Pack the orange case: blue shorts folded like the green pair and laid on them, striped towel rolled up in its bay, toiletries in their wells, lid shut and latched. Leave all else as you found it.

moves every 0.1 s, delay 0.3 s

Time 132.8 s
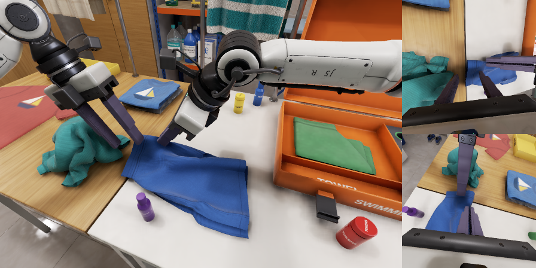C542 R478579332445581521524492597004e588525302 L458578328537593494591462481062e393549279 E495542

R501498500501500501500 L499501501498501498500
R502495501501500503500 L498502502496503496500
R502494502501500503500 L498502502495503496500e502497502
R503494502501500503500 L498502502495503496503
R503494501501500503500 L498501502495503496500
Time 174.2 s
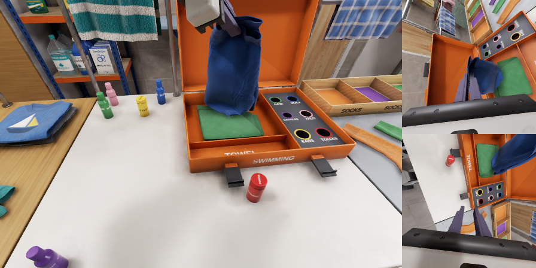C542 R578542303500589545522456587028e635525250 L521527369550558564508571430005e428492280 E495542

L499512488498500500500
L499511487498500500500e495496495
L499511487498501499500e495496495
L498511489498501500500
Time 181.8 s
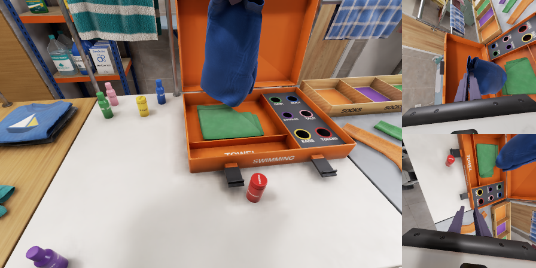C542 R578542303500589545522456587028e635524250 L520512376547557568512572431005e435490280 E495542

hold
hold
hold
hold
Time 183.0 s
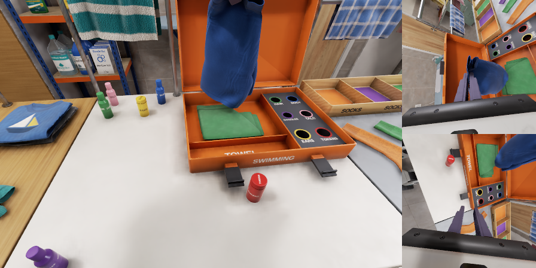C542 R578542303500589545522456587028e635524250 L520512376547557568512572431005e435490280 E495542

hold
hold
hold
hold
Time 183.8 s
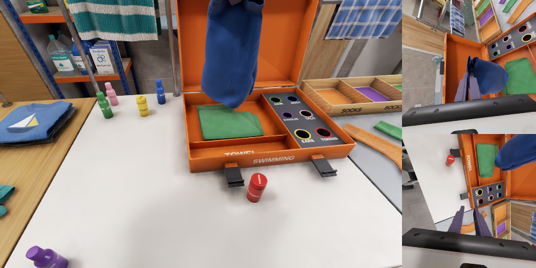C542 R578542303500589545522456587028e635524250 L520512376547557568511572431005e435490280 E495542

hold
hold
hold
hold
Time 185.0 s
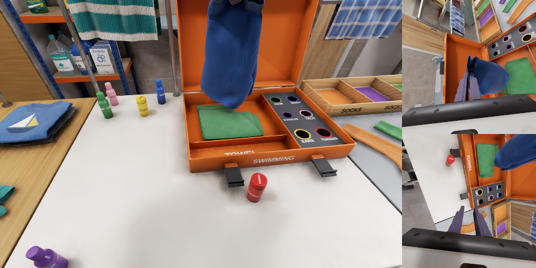C542 R578542303500589545522456587028e635524250 L520512376547557568511572431005e435490280 E495542

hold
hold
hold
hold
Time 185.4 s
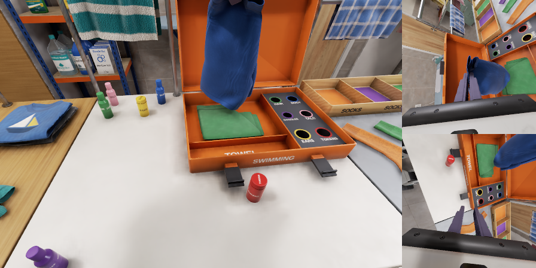C542 R578542303500589545522456587028e635524250 L520512376547557568511572431005e435490280 E495542

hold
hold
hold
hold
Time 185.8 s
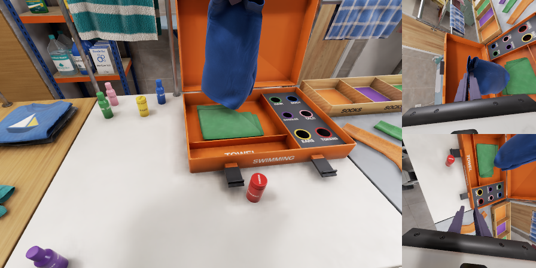C542 R578542303500589545522456587028e635524250 L520512376547557568512572431005e435490280 E495542

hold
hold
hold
L499503500
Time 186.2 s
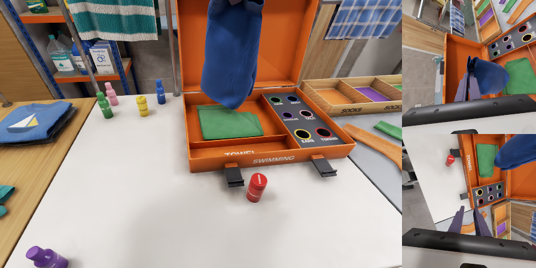C542 R578542303500589545522456587028e635524250 L520512376547557568511572431005e435490280 E495542

L499508500
L499510500499500500500
L500510499
L500510499
L499510498500500499500
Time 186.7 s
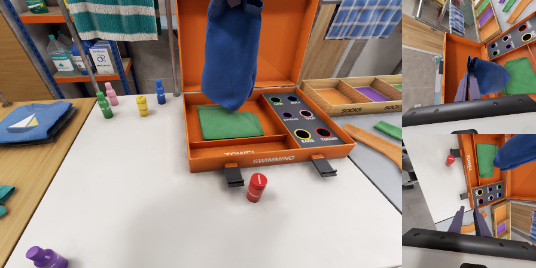C542 R578542303500589545522456587028e635524250 L520513376547557568512572431005e434490280 E495542

L499510496499500499500
L500510494498500500500
L501510491
L501510488499500500500
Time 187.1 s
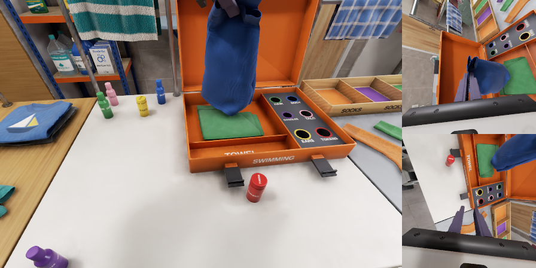C542 R578542303500589545522456587028e635524250 L519518375547558567512571430005e432491281 E495542

L501509486498500499500
L501510485e495493494
L502511485498500500500
L502510485498500500500
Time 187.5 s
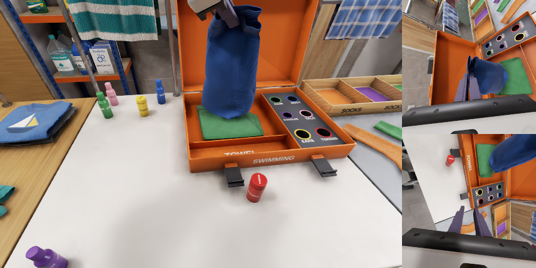C542 R578542303500589545522456587028e635524250 L520523371547559565512569429005e430491280 E495542

L501511486497500500500
L501511487496501499500
L501511487496501499500
L501512486496501499500
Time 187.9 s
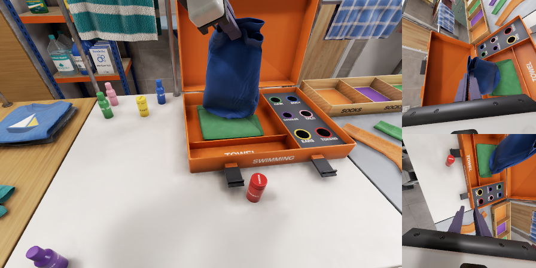C542 R578542303500589545522456587028e635524250 L520527365547561564512567427005e428488278 E495542

L500512486496501500500
L500512487496501500500
L500512489496501499500
L500512491496501499500
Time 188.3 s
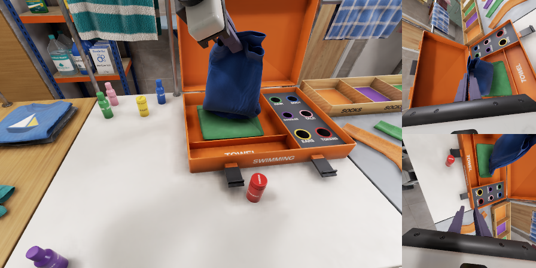C542 R578542303500589545522456587028e635524250 L521532359549563560512563423005e425489277 E495542

L500512492495501499500
L500512492495501500500e498503501
L500512493496501500500e498502501
L500511493496501499500e497503502
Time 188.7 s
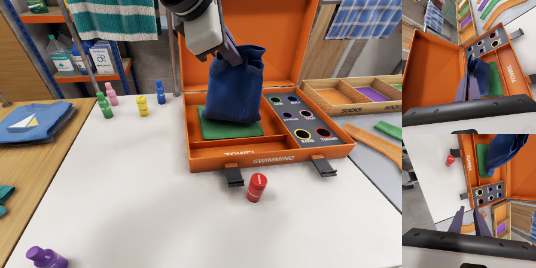C542 R578542303500589545522456587028e635524250 L521538354550567555511558419005e423490277 E495542

L499511494496501499500
L499512494496501500500
L499512494496501500500
L499511495496501499500
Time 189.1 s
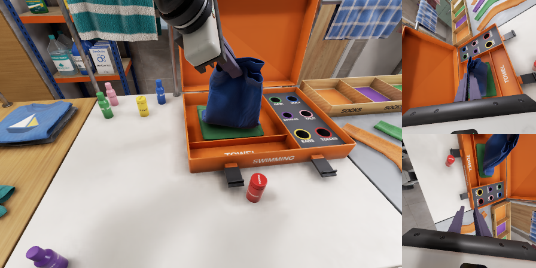C542 R578542303500589545522456587028e635524250 L521543351551570550510553416005e422491278 E495542

L499511497495501499500
L499511498496501499500
L499506499498501500500
L500502499499500500500
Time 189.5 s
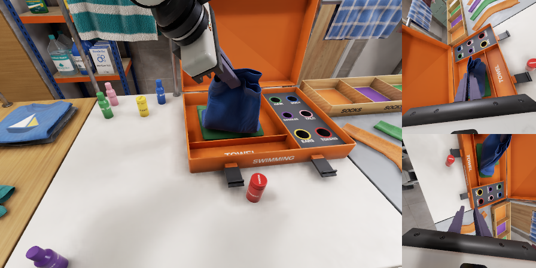C542 R578542303500589545522456587028e635524250 L520549348553572545509547412005e420494280 E495542

hold
L500500500
hold
hold
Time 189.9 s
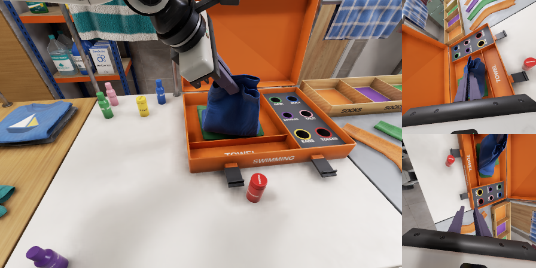C542 R578542303500589545522456587028e635525250 L520552347554574541509544411005e420496281 E495542

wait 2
L501489506503501500500
L503478511506503500500
L503475513507504500500
L503477513507504500500
L503477513507503500500
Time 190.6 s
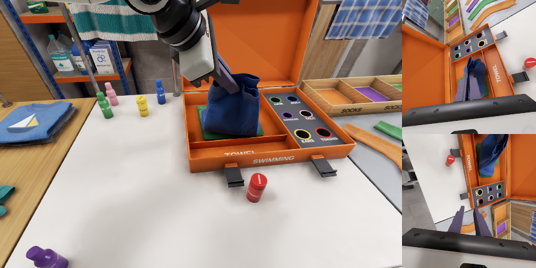C542 R578542303500589545522456587028e635524250 L520551348554573542508544411005e420496281 E495542

L503478513508503500500e505496499
L504478514508504500500
L503480514508504500500
L503483514507503500500
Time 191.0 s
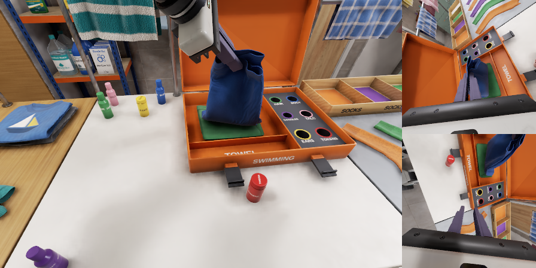C542 R578542303500589545522456587028e635524250 L522539354556568547503555416005e421496282 E495542

L503483513507503500500
L503484513507504499500
L503485513506505499500
L503486513505505499500
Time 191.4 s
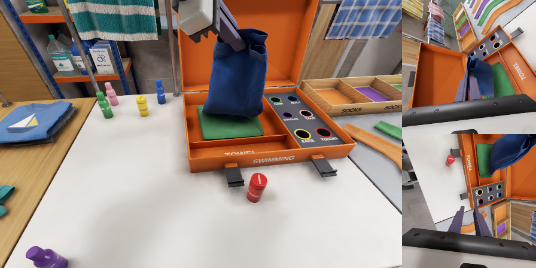C542 R578542303500589545522456587028e635524250 L523530360559563551498564423005e423496282 E495542

L504486513505505499500
L503487514506504499500
L503487514506504499500
L503488513505505499500
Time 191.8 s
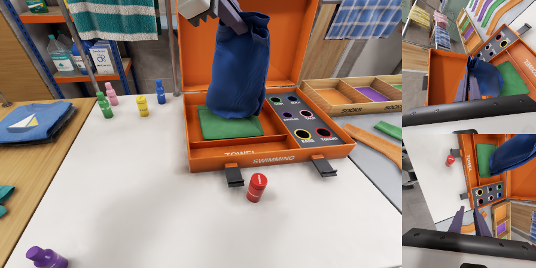C542 R578542303500589545522456587028e635524250 L524523366563558552493570429005e425499284 E495542

L503489513505505499500
L504490514505505499500
L503490514505504499500
L503491514506504499500
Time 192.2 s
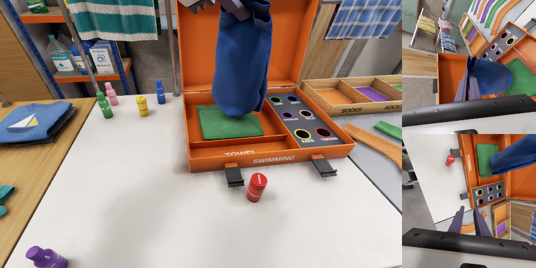C542 R578542303500589545522456587028e635524250 L526518372567553551489576435005e429503287 E495542

L503492513506504499500
L502496508503503499500
hold
hold
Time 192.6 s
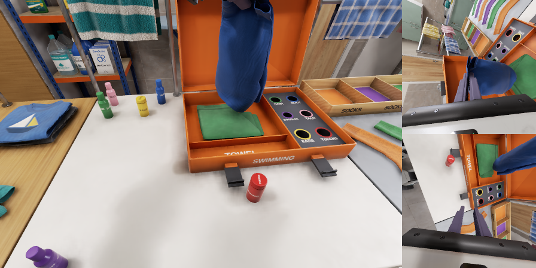C542 R578542303500589545522456587028e635524250 L527514378572549550486580442005e434506290 E495542

hold
hold
hold
hold
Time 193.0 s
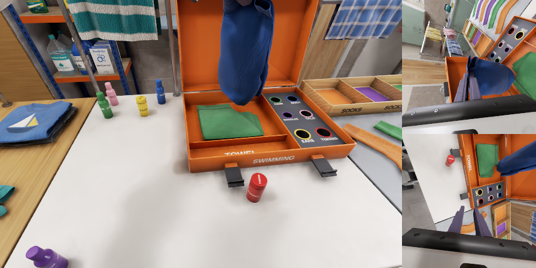C542 R578542303500589545522456587028e635524250 L528513380573547549485582445005e437508291 E495542

hold
hold
hold
hold
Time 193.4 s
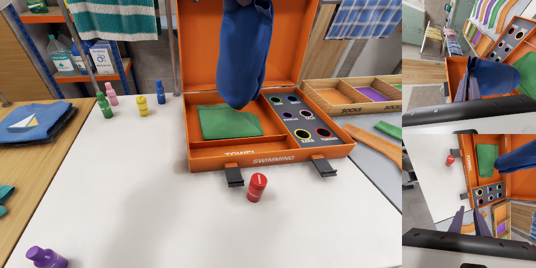C542 R578542303500589545522456587028e635524250 L528513380573547549485582445005e437508291 E495542

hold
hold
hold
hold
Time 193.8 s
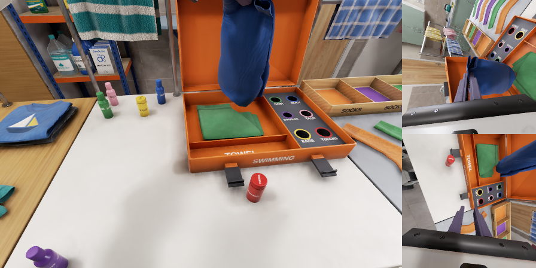C542 R578542303500589545522456587028e635524250 L528513380573547549485582445005e437508291 E495542

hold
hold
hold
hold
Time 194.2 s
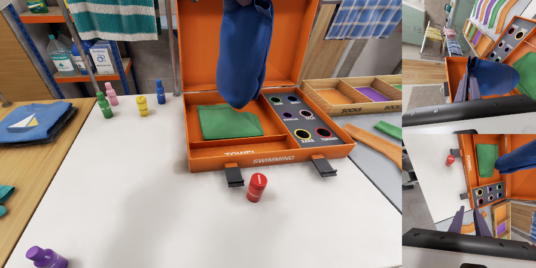C542 R578542303500589545522456587028e635524250 L528513380573547549485582445005e437508291 E495542

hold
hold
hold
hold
